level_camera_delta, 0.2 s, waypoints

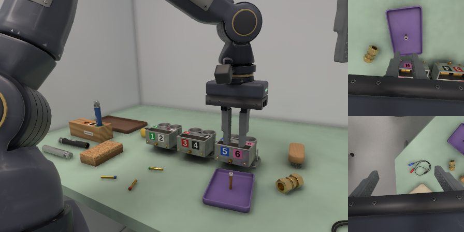R 185 6 178, 0 100 0, -27 0 96, 110. L 119 183 457, 0 100 0, -83 0 55, 22. Camera 294, -1 27 96, 100 4 0

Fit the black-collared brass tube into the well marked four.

R501500500 L523498546500500500501
